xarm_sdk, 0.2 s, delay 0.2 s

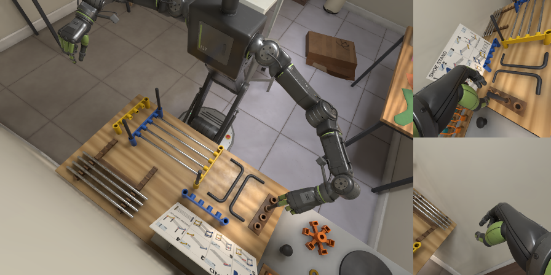R 499 -358 404, 42 0 -91, 89 18 42, 7, tips 15 31 125, 16 63 125, 6 43 74, -10 40 66, -22 39 59. L 439 588 226, 0 -1 -100, -72 69 -1, 28, tips 14 -25 124, 24 -68 126, 6 -69 125, -10 -40 66, -21 -39 60. Base. Camera 793 339 1037, -43 -17 -89, -55 83 11
right.set_servo_cartesian([498.7, -358.4, 403.6, 155.3, 4.2, 99.2])
right.set_gripper_position(63)
right.move_thumb(14.9, 30.8, 124.5)
right.move_index(15.6, 62.5, 125.2)
right.move_middle(6.4, 43.3, 74.1)
right.move_ring(-9.5, 40.2, 66.1)
right.move_little(-21.5, 38.8, 59.4)
left.set_servo_cartesian([438.9, 587.9, 226.0, -179.6, -0.2, -133.8])
left.set_gripper_position(250)
left.move_thumb(14.4, -25.3, 124.1)
left.move_index(23.8, -68.3, 125.7)
left.move_middle(6.5, -68.6, 125.0)
left.move_ring(-9.6, -40.1, 65.9)
left.move_little(-20.9, -39.0, 59.8)
base.move(0.0, 0.0, 0.0)

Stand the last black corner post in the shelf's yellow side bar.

right.set_servo_cartesian([498.3, -358.8, 403.7, 155.3, 4.1, 99.2])
right.set_gripper_position(60)
right.move_thumb(15.6, 31.2, 123.8)
right.move_index(15.5, 62.6, 125.2)
right.move_middle(6.3, 43.3, 74.2)
right.move_ring(-9.5, 40.2, 66.2)
right.move_little(-21.3, 38.8, 59.1)
left.set_servo_cartesian([435.9, 594.7, 223.2, -179.8, 0.1, -135.1])
left.set_gripper_position(253)
left.move_thumb(14.5, -24.7, 124.1)
left.move_index(23.8, -68.7, 125.3)
left.move_middle(6.5, -69.3, 124.9)
left.move_ring(-9.7, -40.1, 65.8)
left.move_little(-20.6, -39.1, 59.8)
